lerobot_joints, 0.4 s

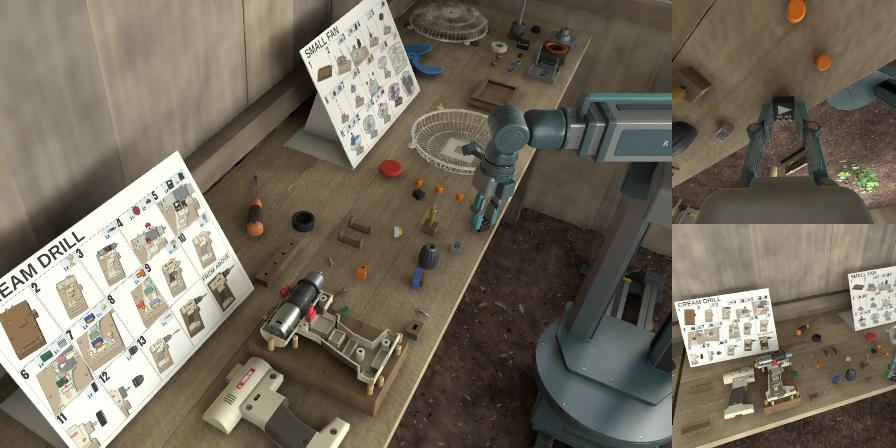R joints 62 87 12 12 0 -87 63, 277 -427 27, 0 0 -100, -82 57 0, 27. Torso joints 607. Base. Camera 1345 -275 920, -67 -31 -67, -46 89 5
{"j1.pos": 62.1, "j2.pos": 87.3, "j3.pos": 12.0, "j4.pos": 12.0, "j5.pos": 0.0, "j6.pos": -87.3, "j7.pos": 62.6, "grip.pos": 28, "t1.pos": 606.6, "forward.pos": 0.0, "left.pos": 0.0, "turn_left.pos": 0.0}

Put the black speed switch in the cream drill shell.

{"j1.pos": 61.5, "j2.pos": 90.9, "j3.pos": 14.1, "j4.pos": 14.1, "j5.pos": 0.0, "j6.pos": -90.8, "j7.pos": 63.0, "grip.pos": 0, "t1.pos": 606.6, "forward.pos": 0.1, "left.pos": 0.0, "turn_left.pos": 0.0}
